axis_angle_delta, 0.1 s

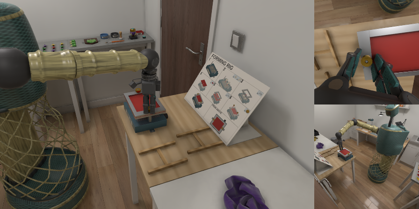R 824 -82 119, 0 -1 -100, -16 99 -1, 39. Base. Camera 1048 -918 706, -18 81 -55, 98 22 0

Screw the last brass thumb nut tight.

position: 0.0 0.1 0.0; rotation: 0.00 0.00 1.00 24.8
base: 0.0 0.0 0.0
